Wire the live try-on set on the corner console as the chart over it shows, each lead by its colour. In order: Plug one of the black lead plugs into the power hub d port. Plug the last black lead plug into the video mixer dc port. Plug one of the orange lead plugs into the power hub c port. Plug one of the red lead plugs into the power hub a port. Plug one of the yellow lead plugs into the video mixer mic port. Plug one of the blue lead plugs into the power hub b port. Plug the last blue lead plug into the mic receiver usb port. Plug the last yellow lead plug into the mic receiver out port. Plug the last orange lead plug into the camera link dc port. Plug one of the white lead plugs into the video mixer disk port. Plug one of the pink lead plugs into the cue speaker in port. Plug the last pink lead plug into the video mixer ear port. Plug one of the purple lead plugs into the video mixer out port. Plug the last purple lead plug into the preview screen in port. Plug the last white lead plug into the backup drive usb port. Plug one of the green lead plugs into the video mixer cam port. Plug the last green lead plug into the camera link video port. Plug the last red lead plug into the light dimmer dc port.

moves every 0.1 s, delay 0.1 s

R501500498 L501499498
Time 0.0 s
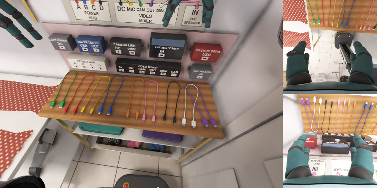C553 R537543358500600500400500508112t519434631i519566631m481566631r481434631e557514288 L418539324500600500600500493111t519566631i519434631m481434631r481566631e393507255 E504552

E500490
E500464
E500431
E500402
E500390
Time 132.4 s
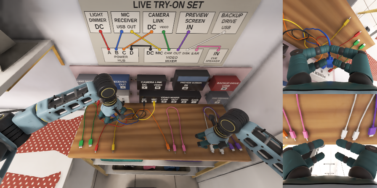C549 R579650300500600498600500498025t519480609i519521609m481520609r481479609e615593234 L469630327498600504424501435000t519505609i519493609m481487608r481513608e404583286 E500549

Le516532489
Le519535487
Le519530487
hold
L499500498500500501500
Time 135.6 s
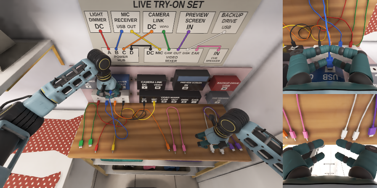C549 R579650300500600498600500498025t519480609i519521609m481520609r481479609e615592233 L462622353500600505400500504000t519505609i519493609m481487608r481513608e412580293 E500549

L499499505
L500499505
L500500505
hold
L499500503
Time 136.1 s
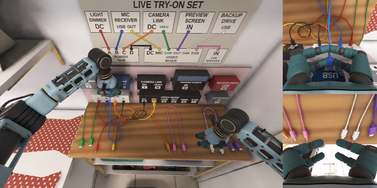C549 R579650300500600498600500498025t519480609i519521609m481520609r481479609e615593234 L462622356500600505400500503000t519505609i519493609m481487608r481513608e414579295 E500549

hold
hold
L499500505
L499501507
L499501509
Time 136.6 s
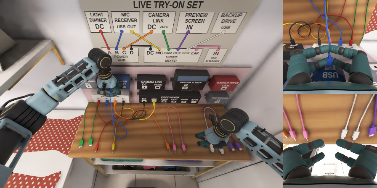C549 R579650301500600498600500498025t519480609i519521609m481520609r481479609e615593235 L462622356500600505400500504000t519505609i519493609m481487608r481513608e414579295 E500549

L499502510
L500502509
hold
hold
L500502506
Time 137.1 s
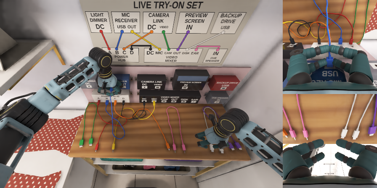C549 R579650301500600499600500498025t519480609i519521609m481520609r481479609e615593236 L462622358500600506400500504000t519505609i519493609m481487608r481513608e415579297 E500549

L500501503
L500500500
L500500498
L500500496
hold
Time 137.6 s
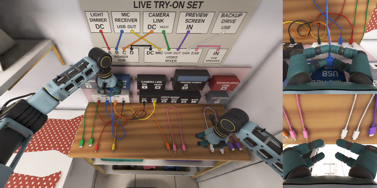C549 R579650301500600498600500498025t519480609i519521609m481520609r481479609e615593234 L462622357500600506400500504000t519505609i519493609m481487608r481513608e415579295 E500549

hold
hold
hold
hold
hold
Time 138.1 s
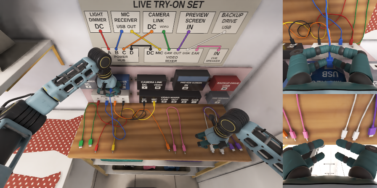C549 R579650300500600498600500498025t519480609i519521609m481520609r481479609e615592233 L462622356500600505400500503000t519505609i519493609m481487608r481513608e414579294 E500549

hold
L500499498500501500500e505507499
Le512517497
Le517524495
Le520527493
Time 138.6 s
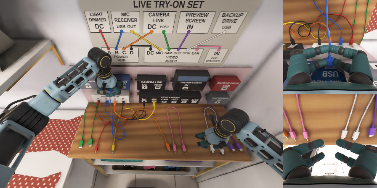C549 R579650300500600498600500498025t519480609i519521609m481520609r481479609e615592233 L462621356500600505400500504000t519505609i519493609m481487608r481513608e415581293 E500549

Le520524494
hold
hold
hold
hold
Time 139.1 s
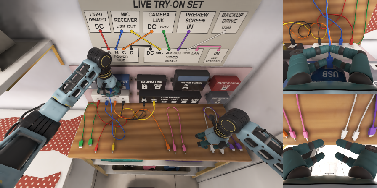C549 R579650300500600498600500498025t519480609i519521609m481520609r481479609e615592233 L462621356501600505400500504000t519505609i519493609m481487608r481513608e421589291 E500549

L499500499i500515487
L499500500500500500500t500495494i500510490m500510492r500490492
Lt500505499i500498497m500502498r500498498
L500498499t500514500i500489500m500495501r500505501
L500492498t500515501i500486501m500493501r500506501
L499484493501500499500i500488501m500493501r500506501e491491502
L499476478503500494500t500504500i500494500m500496500e471491493
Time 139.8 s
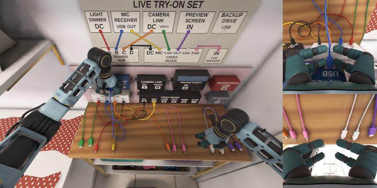C549 R579650300500600498600500498025t519480609i519521609m481520609r481479609e615592234 L462621356500600505400500504015t519516609i519485609m481483609r481517608e422589292 E500549

L499473461505498489500i500498500m500499500r500502500e453492482
L500480450507488484500e445497471
L502490447507477481500r500499500e449505462
L505499451504468478500
L507504457502463477500
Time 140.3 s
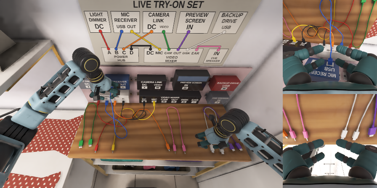C549 R579650300500600498600500498025t519480609i519521609m481520609r481479609e615592233 L462613343514598515401515494024t519520609i519480609m481480609r481521609e405587284 E500549

L507506463500460480500
L506508467498459485500
L506509470496460488500
L505511474496460489500
L505513477496460490500
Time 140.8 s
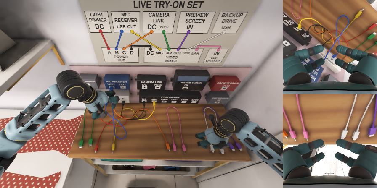C549 R579650300500600498600500498025t519480609i519521609m481520609r481479609e615593234 L465615328526592528426538444024t519520609i519479609m481480609r481520609e395594269 E500549

L504515480496460492500
L503517482494461491500
L503518484492462489500
L502519486490463487500
L502520488490463487500
